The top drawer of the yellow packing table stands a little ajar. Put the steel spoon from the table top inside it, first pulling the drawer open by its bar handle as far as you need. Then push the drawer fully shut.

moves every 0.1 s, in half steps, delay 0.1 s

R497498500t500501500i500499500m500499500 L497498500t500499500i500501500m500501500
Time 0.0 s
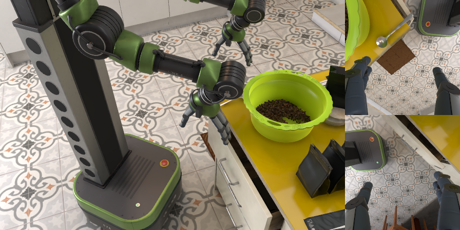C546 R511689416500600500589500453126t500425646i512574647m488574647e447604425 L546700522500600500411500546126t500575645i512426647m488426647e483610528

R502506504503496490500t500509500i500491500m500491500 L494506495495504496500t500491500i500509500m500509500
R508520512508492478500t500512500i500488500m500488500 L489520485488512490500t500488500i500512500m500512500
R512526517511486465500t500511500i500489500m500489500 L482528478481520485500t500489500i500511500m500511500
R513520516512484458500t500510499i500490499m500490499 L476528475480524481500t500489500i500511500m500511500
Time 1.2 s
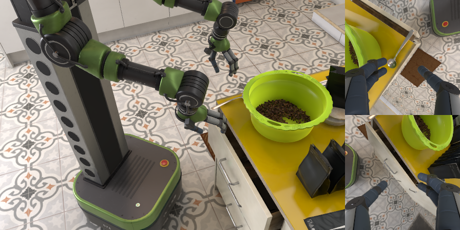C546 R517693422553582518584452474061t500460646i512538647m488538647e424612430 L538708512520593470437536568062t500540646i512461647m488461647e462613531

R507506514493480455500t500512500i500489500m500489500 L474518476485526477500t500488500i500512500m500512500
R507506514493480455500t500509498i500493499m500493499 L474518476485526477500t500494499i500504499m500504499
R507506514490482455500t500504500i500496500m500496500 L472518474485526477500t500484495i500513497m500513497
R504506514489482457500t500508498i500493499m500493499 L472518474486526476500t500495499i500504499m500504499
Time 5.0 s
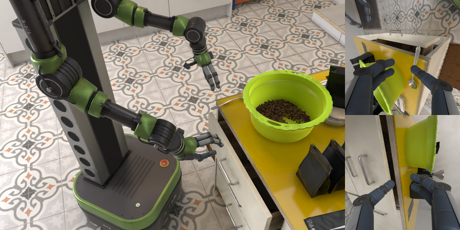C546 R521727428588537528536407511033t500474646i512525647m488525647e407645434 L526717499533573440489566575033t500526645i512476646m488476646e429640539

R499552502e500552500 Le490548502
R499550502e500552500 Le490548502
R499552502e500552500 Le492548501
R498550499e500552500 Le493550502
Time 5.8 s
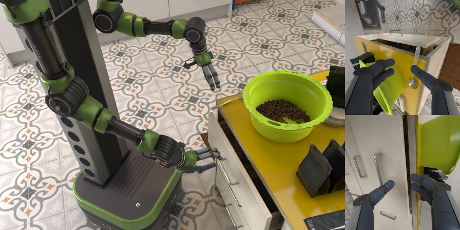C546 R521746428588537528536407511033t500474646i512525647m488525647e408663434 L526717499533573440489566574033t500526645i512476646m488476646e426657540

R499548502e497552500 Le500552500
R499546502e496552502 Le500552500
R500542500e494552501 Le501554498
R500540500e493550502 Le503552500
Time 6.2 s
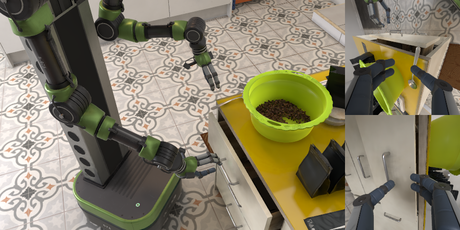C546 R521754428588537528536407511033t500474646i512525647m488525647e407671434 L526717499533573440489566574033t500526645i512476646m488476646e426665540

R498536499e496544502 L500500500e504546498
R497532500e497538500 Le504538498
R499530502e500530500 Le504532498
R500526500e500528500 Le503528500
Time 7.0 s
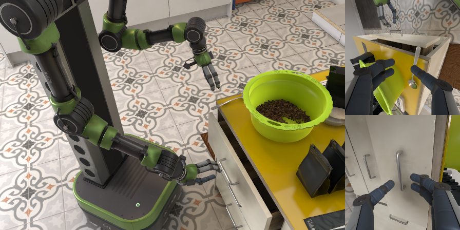C546 R521764428588537528536407511033t500474646i512525647m488525647e407684434 L526717499533573440489566574033t500526645i512476646m488476646e427678540

hold
hold
hold
R515506504t500504500i500496500m500496500
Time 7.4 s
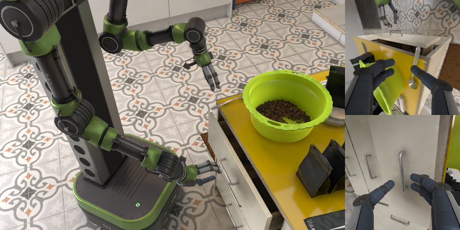C546 R521766428588537528536407511033t500474646i512525647m488525647e407685434 L526717499533573440489566574033t500526645i512476646m488476646e427679540

R531514510t500505500i500495500m500495500
R547520515t500505500i500495500m500495500
R553524518t500507498i500494499m500494499
R551522516t500501500i500499500m500499500
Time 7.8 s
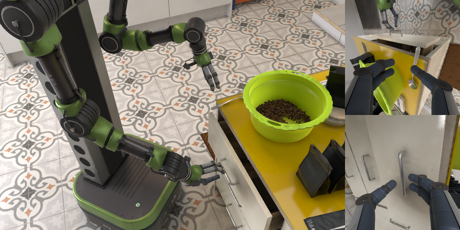C546 R527769430589537528536407511024t500479646i512520647m488520647e412685433 L526717499533573440489566574033t500526645i512476646m488476646e427679540

R544518516
R528512510i500501500m500501500
R513506506
hold
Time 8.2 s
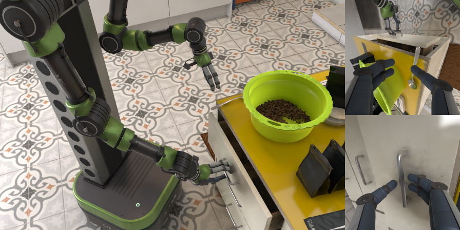C546 R534772432589537528536407511022t500480645i512519647m488519647e422684432 L526717499533573440489566574033t500526645i512476646m488476646e427679540

Rt500504500i500496500m500496500
Rt500505500
Rt500505500i500495500m500495500
Rt500505500i500495500m500495500
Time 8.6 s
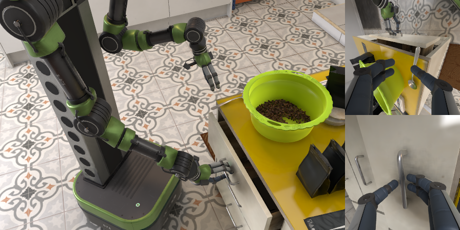C546 R534772432588537528536407511016t500483645i512516646m488516646e423684431 L526717499533573440489566574033t500526645i512476646m488476646e427679540

Rt500505500i500495500m500495500
Rt500505500i500495500m500495500
Rt500505500i500495500m500495500
Rt500505500i500495500m500495500
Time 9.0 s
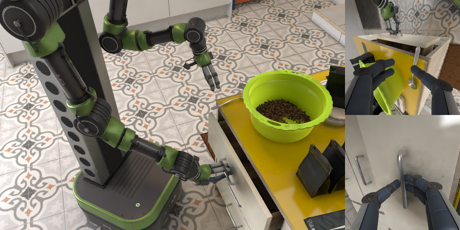C546 R534772432588537528536407511006t500488646i512512647m488512647e423684431 L526717499533573440489566574033t500526645i512476646m488476646e427679540

Rt500505500i500495500m500495500
Rt500502500i500498500m500498500
Rt500508496i500494497m500494497
Rt500518490i500486493m500486493
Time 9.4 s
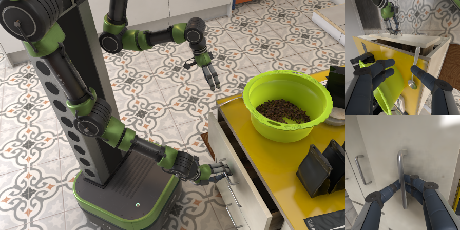C546 R534772432588537528536407511000t500493646i512506647m488506647e423684431 L526717499533573440489566574033t500526645i512476646m488476646e427679540

Rt500527482i500479488m500479488
Rt500527481i500478488m500478488
Rt500526482
Rt500525483i500481489m500481489
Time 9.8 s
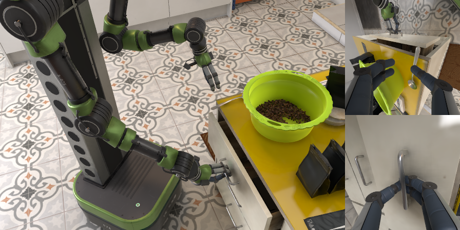C546 R534773432588538528536407511000t500498643i512502644m488502644e423683431 L526717499533573440489566574033t500526645i512476646m488476646e427679540

R496494499 L497498500
R485494496
R465494489
R436496481
R402496471
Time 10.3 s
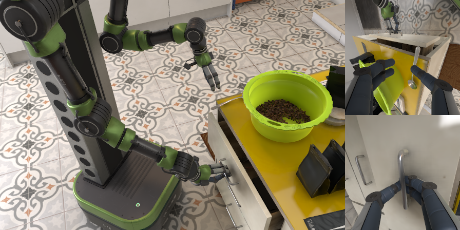C546 R533773432588537528536407511000t500497643i512502644m488502644e422684431 L526717499532573440488566574033t500526645i512476646m488476646e427679540

R382494464
R370494460
R368494459 L497498500
R368494459
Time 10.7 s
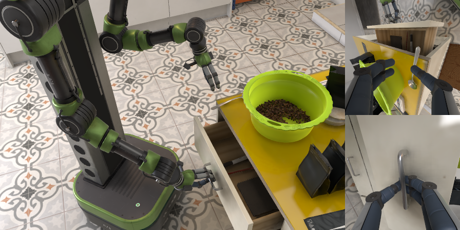C546 R516773426588538528536407511000t500497643i512502644m488502644e408685434 L526717499533573440489566574033t500526645i512476646m488476646e427679540

R370494460
R370494460
R371494461
R374494461
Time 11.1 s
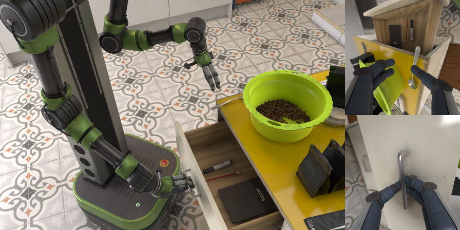C546 R495773420588538528536407511000t500497643i512502644m488502644e394684441 L526717499533573440489566574033t500526645i512476646m488476646e427679540

R386494465
R405494471
R431494480
R458494488
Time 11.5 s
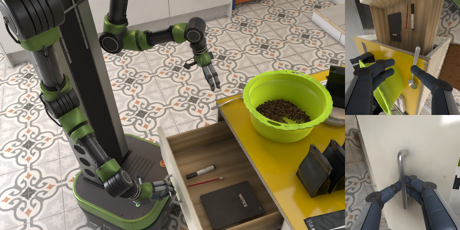C546 R478773415588538528536407511000t500497643i512502644m488502644e391682452 L526717499533573440489566574033t500526645i512476646m488476646e427679540

L496498499
hold
R490494497
L497498500
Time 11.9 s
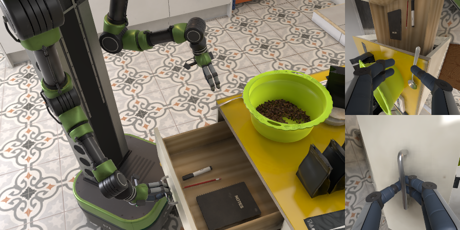C546 R476773414588537528536407511000t500497643i512502644m488502644e392682454 L526717499533573440489566574033t500526645i512476646m488476646e427679540

L498502499t500497500i500503500m500503500
L498520499t500494499
L498542496t500498500i500502500m500502500
L498566493t500493498i500505499m500505499
L498582490498500499500t500486495i500511497m500511497
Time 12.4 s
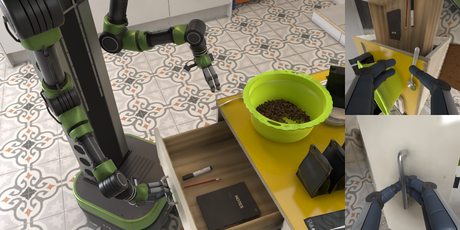C546 R476773414588538528536407511000t500497643i512502644m488502644e392682454 L526720499533573440489566574027t500522645i512478646m488478646e427679540

L499584489494502498500t500498500i500502500m500502500
L500578487488502495500t500505502i500497501m500497501
L501562486485502496500i500494502m500494502
L501544486488502495500
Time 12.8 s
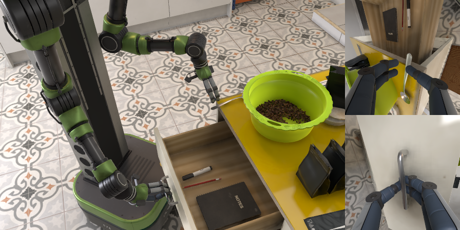C546 R476773414588538528536407511000t500497643i512502644m488502644e392682454 L526734497533571438490568572018t500517644i512482645m488482645e426679540

L500524490493502496500
hold
hold
hold
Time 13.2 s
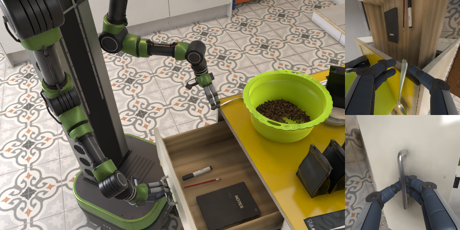C546 R476773414588538528536407511000t500497643i512502644m488502644e392682454 L527740495533567433492572568026t500522645i512479646m488479646e426679540

hold
hold
hold
L496496499
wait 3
L500500503
L503502503t500497499i500503499m500503499
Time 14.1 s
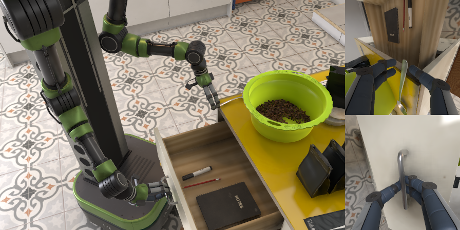C546 R476773414588538528536407511000t500497643i512502644m488502644e392682454 L527740495533567433492572569026t500522645i512479646m488479646e426679540

L503502503t500497500i500503500m500503500
L502502501t500496500i500504500m500504500
Lt500497501i500504501m500504501
Lt500496500i500504500m500504500
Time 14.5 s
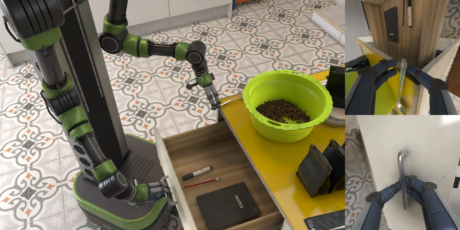C546 R476773414588538528536407511000t500497643i512502644m488502644e392682454 L527740495533567433492572568020t500519645i512482646m488482646e427679539

Lt500496500i500505500m500505500
Lt500495500i500505500m500505500
Lt500496500i500505500m500505500
Lt500495500i500505500m500505500
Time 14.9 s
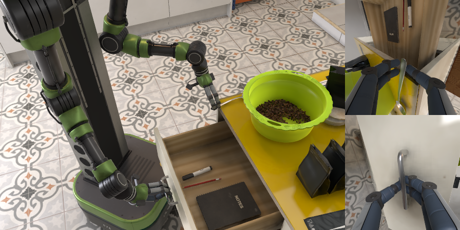C546 R476773414588538528536407511000t500497643i512502644m488502644e392682454 L528740495533567433492572568010t500514645i512487647m488487647e427679539

Lt500495500i500505500m500505500
Lt500495500i500505500m500502500
Lt500499499i500502499m500502499
Lt500494497i500506497m500506497
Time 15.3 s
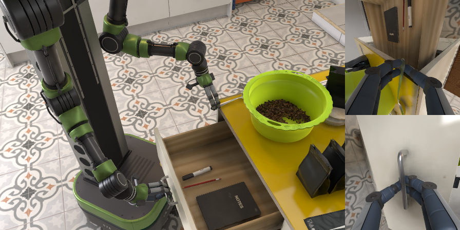C546 R476773414588538528536407511000t500497643i512502644m488502644e392682454 L528740495533567433492572568002t500510646i512491647m488490647e427679539

Lt500490494i500510495m500511495
L496496499t500487494i500511495m500512495
L493480496
L484464492i500511495
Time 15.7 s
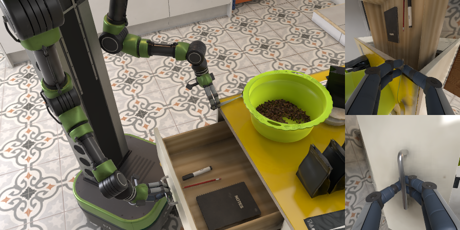C546 R476773414588538528536407511000t500497643i512502644m488502644e392682454 L527740495533567433492572568000t500507643i512492646m488492646e427679539

L470450480
L453450466t500490495
L435460447
L427472435
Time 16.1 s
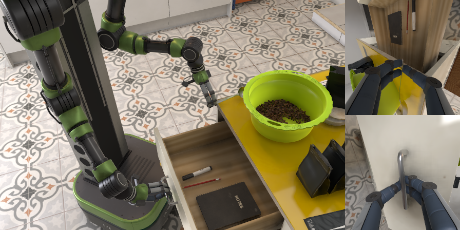C546 R476773414588538528536407511000t500497643i512502644m488502644e392682454 L522733491533567434492572569000t500507643i512492646m488492646e424678543

L425484430
L431488436
L452492455
hold
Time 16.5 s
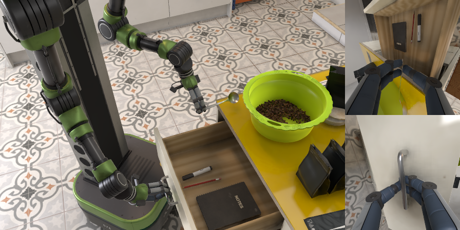C546 R476773414588538528536407511000t500497643i512502644m488502644e392682454 L512730481534567434492572569000t500507643i512492646m488492646e425675557

L489498494
hold
Lt500491496
hold
L494500485
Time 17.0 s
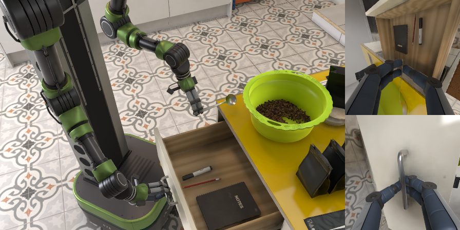C546 R476773414588538528536407511000t500497643i512502644m488502644e392682454 L509730478533567433492572568000t500507643i512492646m488492646e427675560

L492500457502500501500
L488502423505500504500
L485502392506500505500
L482504374511500506500
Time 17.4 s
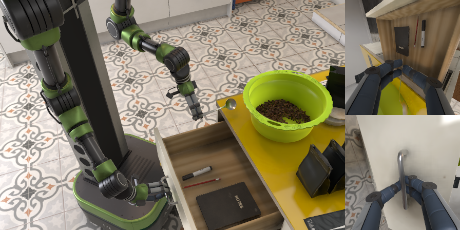C546 R476773414588538528536407511000t500497643i512502644m488502644e392682454 L508730470532568434491571569000t500507643i512492646m488492646e433677560

L480504364512500507500
L478504363512502507500
L480506361512502507500
L483520367511502509500
